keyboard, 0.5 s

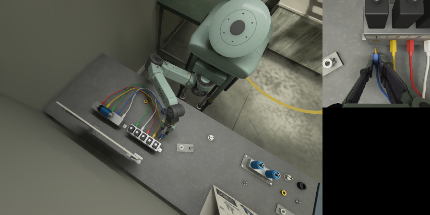R 74 918 179, -19 94 -29, -84 0 54, 14. Base. Camera 968, 6 93 36, 100 -7 0

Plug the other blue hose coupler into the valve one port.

> a4 r4 s6 i7 e1 l4 x14
